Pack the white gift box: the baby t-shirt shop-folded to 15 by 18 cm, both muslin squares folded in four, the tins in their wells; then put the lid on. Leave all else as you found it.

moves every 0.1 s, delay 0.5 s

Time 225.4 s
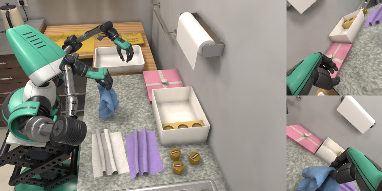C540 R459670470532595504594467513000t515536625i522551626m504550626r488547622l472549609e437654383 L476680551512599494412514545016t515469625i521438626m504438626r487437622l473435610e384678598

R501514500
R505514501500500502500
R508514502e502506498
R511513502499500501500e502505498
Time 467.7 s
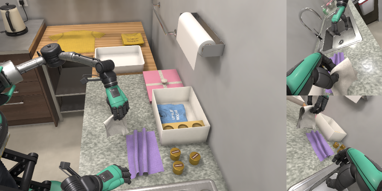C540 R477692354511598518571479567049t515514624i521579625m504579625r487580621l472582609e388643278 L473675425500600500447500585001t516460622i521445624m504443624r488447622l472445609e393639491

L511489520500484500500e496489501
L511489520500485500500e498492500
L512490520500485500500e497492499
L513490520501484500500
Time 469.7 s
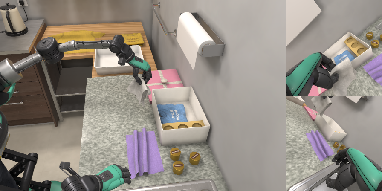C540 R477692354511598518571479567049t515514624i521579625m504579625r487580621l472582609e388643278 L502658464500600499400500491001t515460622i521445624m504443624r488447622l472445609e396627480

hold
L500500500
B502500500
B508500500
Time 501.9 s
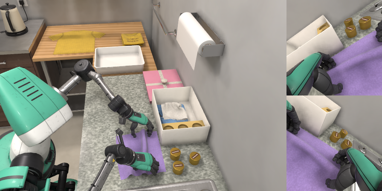C540 R504719388502599513599496514061t515510624i521586625m504586625r487586622l472590609e444674299 L501718435506599488401504487061t515491624i521415625m504415625r487414621l472411609e423672507

R496501500t499510503 L496501499500500501500t500492501
R496501499t500508502m500498501 L496501499t500494501m500504501
R497501499t500507501 L496501499
R497501500t500506501 L496501500t500497501m500505501
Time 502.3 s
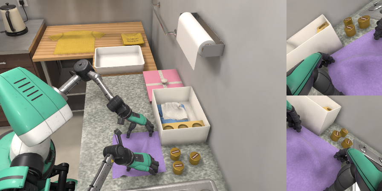C540 R502720387501599513599497514096t516485621i521598625m504599625r487598622l473595607e443675298 L500719435505599489401503487096t515515622i521403625m504399624r487402622l472403606e423672507

R498502500t500505501 Lm500505501
Rm500498500 Lt499500501m500505501
R500502500
Lt499501500m500504500
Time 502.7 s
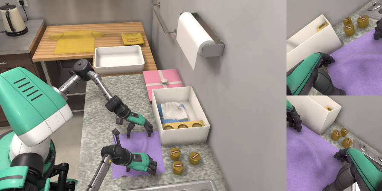C540 R500720387501599513599497514091t515492624i521598625m504599625r487598622l472598605e443675298 L498718434505599489401503487089t515505624i521403625m504398625r487402622l472402606e422672507

Lm500504500
R499502500t500496500i500504500m500505500r500506500l500504498 L498502500t499508498i500494500m500497500r500493500l500495497
R496503500500500499500t500492499i500506500m500510500r500508500l500506497 L496503499500500499500t500512497i500493499m500492500l500494497
R495503500500500498500t500490498i500506499m500511500r500507500 L495503499t500512496i500493499m500491500r500493500
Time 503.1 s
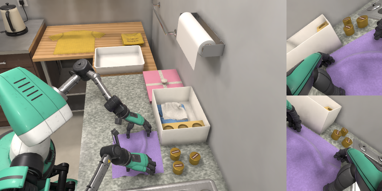C540 R499719387501599513599497514086t515496625i521598625m504598626r487598622l472598605e442675297 L497718434505599489401503487085t515502625i521403625m504401626r487402622l472402606e422672508

R496503499t500492497i500504499m500505500 L496503500t500508497m501491500
R497503499t500495498 L497502500t500505498
R497503499m500498500 L497502499t500499501m500495500
Rt499500500 L498502499t500497502
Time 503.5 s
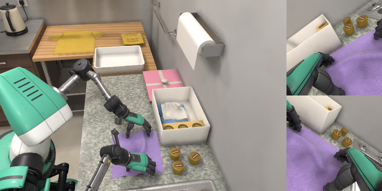C540 R499719387501599513599497514090t515495625i521600625m504600625r487601622l472600604e442675297 L497718434505599489401503487091t515506624i521398625m504401625r487398622l472400604e422672508

R499502500 Lt500496502
Rt499501501 Lt500496501
Rt499502501 Lt501496501m500501500
hold
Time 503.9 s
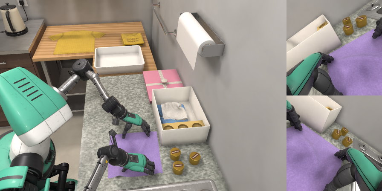C540 R497720387502599513599496514096t516485622i521606624m504608625r487606622l472604602e442675296 L495719434506599489401505487096t515516621i521394624m505393626r487393622l472396602e421672509

Rt499503501m500498500 Lt501496502m500502500
R500499500500500500500t499504501 L500499500500500501500
R500496500500500501500 L500496500m500503500
R500492500t499504501 L501494500500500501500
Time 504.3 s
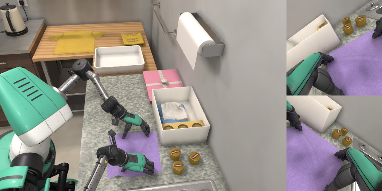C540 R496720387502599513599496514096t515485622i521606624m504607625r487607622l472604602e441675296 L494719434506599489401504487096t515514622i521394624m504391625r487393622l472396602e421672509

R500491500500500500500t500501500m500501500 L500493500500500501500t499501499
R500494500t501499500 L500495500t499503499
L500498500
hold
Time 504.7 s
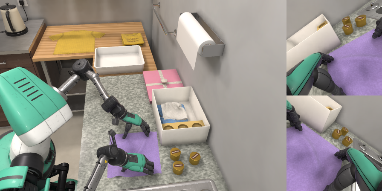C540 R496720387502599513599497514096t515486622i521606624m504606625r487607622l472604602e441675296 L494719434505599489401504487096t516512623i521394624m504391625r487393622l472396602e421672509

hold
R499499500t500502501i500498501m500498500r500498500l500499501 L499499500500501500500t500498501i500502501m500503500r500502500l500501501
R499499500499500500500t500507501i500492501m500492500r500493500l500495503 L499499500500502500500t500492501i500508501m500508500r500508500l500505503
R498499500499499500500t500512501i500489501m500488500r500489500l500492504 L499499499501503500500t500489501i500512501m500512500r500512500l500508504
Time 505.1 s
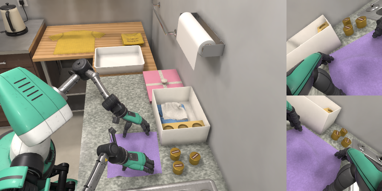C540 R496717387501599513599497514096t515488623i521606624m504606625r487607622l472604602e441674297 L494716434504599489401502487096t515512623i521394624m504394625r487393622l472396602e421671508

R498499501499498500500t500514501i500490500m500488500r500489500l500492504 L498499499501505501500t500488500i500512500m500512500r500512500l500508504
R497498501499498500500i500494499m500488500r500489500l500491504 L497498499501506501500t500487500i500512500m500512500r500512500l500508504
R497498501498498500500i500492499m500494500r500490500l500492503 L497498499501506500500t500494500i500503500m500502500r500507500l500506503
R497499501498497500500i500496500m500495500r500496500l500496501 L497499499502506500500t501479500i499511501m500506500r500506500l501507502
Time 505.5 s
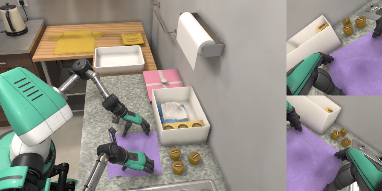C540 R496717387501599512599497514096t515489623i521605625m504605625r487605622l472603603e441674297 L494716434504599489401502488096t515511623i521395624m504395625r487395622l472397603e421671508

R497499501499497500500t499501498i500496500m500496500r500496500l500496501 L497499499502506500500t500496500i500504500l501502501e497497501
R497499501499498500500t500496499m500499500 L498499498501506500500t500487500i500507500l500502500
R497499501499498500500t500510500i500492500m500496500 L498499499501505500500t500506500i500499499l500501500
R498499501499498500500t500501500i500499500m500499500 L498499499501504500500t500505500i500498500l499501500
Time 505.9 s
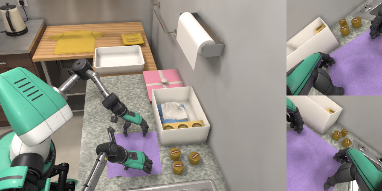C540 R495716387500599511599498516072t515504627i521592626m504590625r487591622l472593608e441674297 L493716433502599490400502495070t515496624i521411625m504410625r487410622l472407608e421672509

R498499501t500504500i500499500 L498500499500504500500l500501500
L498500499500503500500l499495498
R499501500499499499500 Ll499495498
R500504500 L500503500
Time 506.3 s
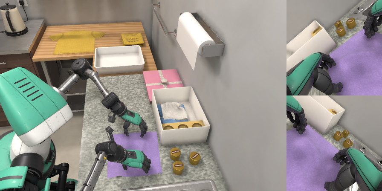C540 R494716387500600509598498520067t515504625i521587626m504586625r487586622l472588609e442674297 L493715433502600492400502503055t515486624i521417626m504414625r487414622l473413610e420671509

R500507500 L500507500
R499508500e499499499 L500508500500500499500
R499507500 L499506500
R500505500 L499503500
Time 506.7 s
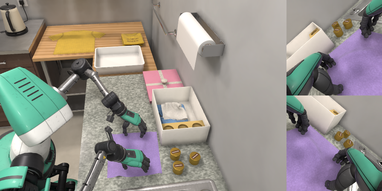C540 R494716388500600508598498521061t515508625i521585626m504585625r487585622l472587610e442674297 L492715433501600493400502509061t515491624i521415626m504414625r487414622l474418611e419672510

R500504500 L500503500
Lt500501500
L500502500
Rt500501500
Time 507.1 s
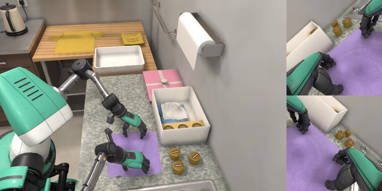C540 R494719388501600507597498522061t515508625i521585626m504585625r487585622l472587610e442674297 L492718433502600493400503509061t515491624i521415626m504414625r487414622l474417611e419672510

hold
Rt500503500i500498500m500497500r500497500l500498500 Lt500497500i500502500m500503500r500503500l499495498
Rt500508500i500492500m500492500r500492500l500493500 Lt500491500i500508500m500508500r500508500l499501498
R500502500t500512500i500489500m500488500r500488500l500489500 Lt500488500i500511500m500512500r500512500l499505499
Rt500512500i500489500m500488500r500488500l500490499 Lt500488500i500512500m500512500r500512500
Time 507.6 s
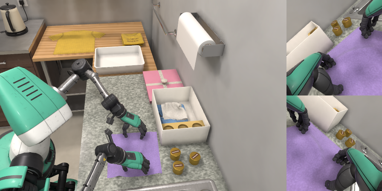C540 R494719388501600507598498522061t515508624i521585626m504585625r487585622l472587610e442674297 L492718433502600493400503509061t515491624i521415626m504414625r487414622l474417611e419673510

Rt500511500i500492500m500493500l500490499 Lt500489500i500511500m500511500r500511500l500508499
Rt500510500i500494500m500495500r500494500l500496500 Lt500492500i500506500m500505500r500505500l500509499
Rt500501500i500498500m500499500r500494500l500493500 Lt500497500i500504500m500504500r500503500l500503500
Rt500505499i500495499m500496499r500493500l500493500 Lt500497500l500504500
Rt500509498i500492498m500495499r500493500l500492500 Lt500498499i500503499r500506500l500507500
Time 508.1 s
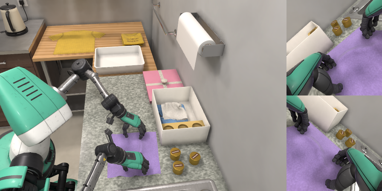C540 R493719388500600507598498522050t515513625i521578626m504578625r487578622l472580610e442674297 L492718433502600493400502509049t515485624i521422626m504422625r487422622l473419610e419673510

Rm500495499 Lt501493499i500506499m500502500r500507500l500509500
Rm500496500 Lt501490498i500507499m500503499l500507500
Rt500504499i500497500m500497500r500497500l500498500 Lr500503500
Rt500501500l500498500 Lt500496499m500502499r500503500l500503500
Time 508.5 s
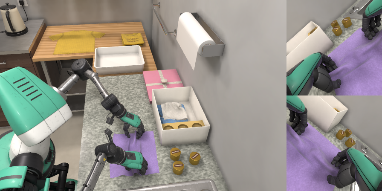C540 R493719388501600507597498522031t516523625i521569626m504569625r487568622l472571609e442674297 L492718433502600493400503509029t515476624i521432626m504431625r487431622l473428609e419673510

Rt500499501i500499501r500497500l500498500 Lt499500500m500502500r500503500
Rt500498501m500499501l501497500 Lt499503501l500502500
Rt499497501r500498500 Li500499500m500501501r500502500
Rm500499501r500497500l500497500 Lt500503501l500502500
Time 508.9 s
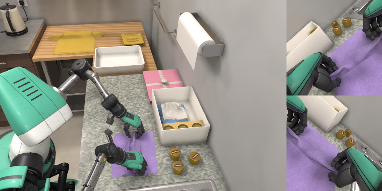C540 R494720388501600507597498522017t516531623i521562624m504564624r487562622l472563609e442674297 L492718433502600493400503509019t516470623i521438625m504434625r487438622l472436609e419673510

Rm500499501 Lt500503501i500499501
Lr500501500
Rl500499500
Li500501500m500501501r500502500l500501500
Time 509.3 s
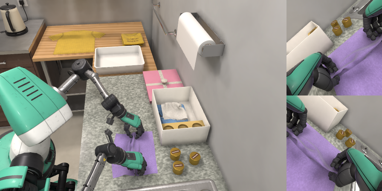C540 R494720388501600507597497522014t516532623i521560625m504562624r487558622l472561609e442674297 L492719433502600493400503509013t515467623i521440624m504437624r487441622l472439609e419673510

Rt500501500i500499500m500499500r500499500 Lt500500501i500502499
Rt500505499i500496499 Lt500495499i500504499m500502500
Rt501508498i500495499m500498499l500499500 Lt501492498i500505498m500503499l500501500
Ri500495499 Lt501492498i500505499r500501500
Rm500498500 Ll500501500
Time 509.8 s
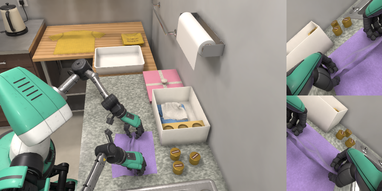C540 R494720388501600507597497522015t515530623i521560625m504560625r487556622l472558609e442674297 L492718433502600493400503509016t515469623i521439625m504437625r487442622l472441609e419673510

Rt500502500r500499500 Ll500501500
Rl500499500 Lm500501500r500501500l500502500
Rt500502500i500499500m500499500r500498500 Lt500498499i500501500m500502500
Rt500502500i500498500l500498500 Lr500501500
Lt500498500i500502500r500501500
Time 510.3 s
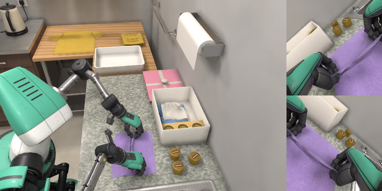C540 R494720388501600507597498522004t516537622i521555624m504557624r487555622l472556609e442674297 L492719433502600493400503509004t516462622i521445624m505441624r487444622l472442609e419673510

Rt500502500m500499501r500499500
Rt500503499i500498499m500498500r500498500l501498500 Lt500498500r500501500l500501500
Ri500497499 Lt500497499i500502499m500502500r500501500
Rm500498500 Lr500502500l501502500
Rl500499500 Lr500501500
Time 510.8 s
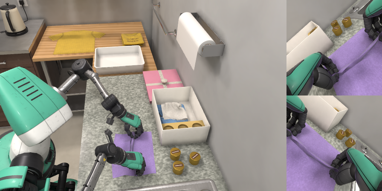C540 R494720388501600507597498522001t516539622i521554624m504556624r487553622l472555609e442674297 L492719433502600493400503509001t516461622i521446624m505442624r488446622l472444609e419673510

hold
hold
Rt500503499
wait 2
Rr500499500
hold
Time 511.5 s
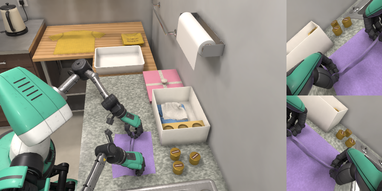C540 R494720388501600507597498522000t516539622i521553624m504553624r487550622l472552609e442674297 L492719433502600493400503509000t516460622i521446624m505443624r488448622l473446609e419673510

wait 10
R500498500 L500498500
R500494500 L500494500500501501500
R500489500501501500500 L500489500
R499484500 L499484500
R499481499t500504499 L498481499
R499479500 L498479499
R499478500 L497478499
R497478500499498500500i500497499 L495478500500499500500e496491498
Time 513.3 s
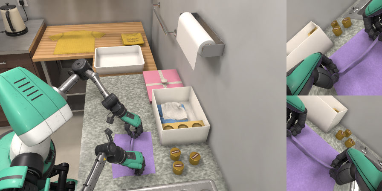C540 R494718388501600507598498522000t516539622i521553624m504553624r487550622l472552609e442674297 L492717433501600493400502510000t516460622i521446624m505444624r488448622l473446609e419673510

R496478499500497500500e495492500 L493478499500497499500e495489498
R496478499500497499500 L491479499500496499500e495490498
R495480499500497499500 L489480499500496499500e495491498
R494483499500496499500 L488483499501496500500e496492498
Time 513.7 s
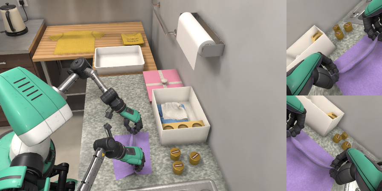C540 R493710388501600508598498521000t516539622i521553624m504553624r487550622l472552609e441672297 L491709432501600493401502510000t516460622i521446624m505444624r488448622l473446609e419670510

R494484499500496500500 L488484498501496500500e496492498
R492484499500496500500 L486484497500496500500
R490486499500495500500 L483486497500496500500
R489488498500495500500e500506496 L482487498500496500500e500500500
